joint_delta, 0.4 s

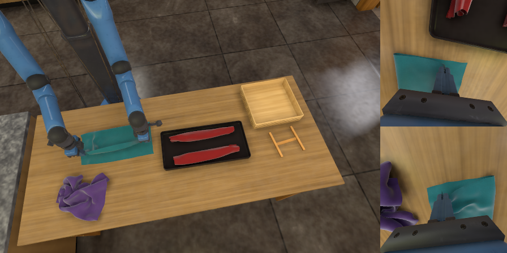R joints -20 23 71 -1 -93 -69, 555 -48 49, 2 0 -100, -100 2 -2, 2. L joints 10 18 79 0 -96 -101, 544 296 47, 2 0 -100, 100 -3 2, 2. Torso joints 757. Base. Camera 1034 459 1121, -44 6 -90, 19 98 -2

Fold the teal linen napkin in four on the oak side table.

R508538406505547493501 L497534414498541503501 B500500500
